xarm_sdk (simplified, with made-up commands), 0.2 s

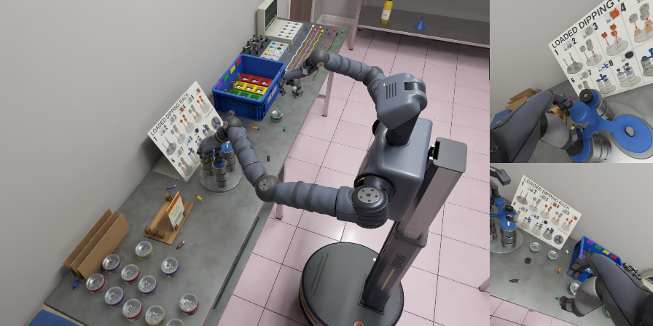R 521 -331 312, 1 9 -100, 100 -9 0, 42, tips 15 18 125, 24 75 126, 6 75 125, -10 40 66, -22 39 60. L 732 47 185, 0 -1 -100, -94 -33 0, 30, tips 22 -31 123, 24 -76 126, 7 -76 126, -10 -40 66, -21 -40 59. Base. Camera 115 940 1305, 31 -60 -74, -91 -42 -4
right.set_servo_cartesian([520.5, -331.4, 311.5, -179.8, -5.4, 84.5])
right.set_gripper_position(371)
right.move_thumb(15.1, 18.4, 124.6)
right.move_index(23.9, 75.2, 125.6)
right.move_middle(6.3, 75.4, 125.1)
right.move_ring(-10.1, 40.1, 66.2)
right.move_little(-21.6, 38.6, 59.8)
left.set_servo_cartesian([732.1, 46.7, 184.7, 179.8, -0.3, -70.6])
left.set_gripper_position(264)
left.move_thumb(21.6, -30.9, 122.8)
left.move_index(24.3, -75.7, 125.8)
left.move_middle(6.7, -75.7, 125.6)
left.move_ring(-9.9, -40.2, 65.7)
left.move_little(-21.2, -39.6, 59.1)
base.move(0.0, 0.0, 0.0)

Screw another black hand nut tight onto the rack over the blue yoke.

right.set_servo_cartesian([519.9, -330.4, 311.6, -179.8, -5.4, 84.5])
right.set_gripper_position(372)
right.move_thumb(15.0, 18.6, 124.5)
right.move_index(23.9, 75.9, 125.6)
right.move_middle(6.3, 75.5, 125.0)
right.move_ring(-10.1, 40.2, 65.7)
right.move_little(-21.4, 38.6, 59.9)
left.set_servo_cartesian([718.2, 47.3, 182.5, 179.8, -0.2, -70.4])
left.set_gripper_position(398)
left.move_thumb(21.6, -14.9, 124.8)
left.move_index(24.3, -75.8, 125.8)
left.move_middle(6.7, -75.9, 125.7)
left.move_ring(-9.9, -40.1, 65.5)
left.move_little(-21.7, -39.6, 58.5)
base.move(-0.1, 0.0, 0.0)
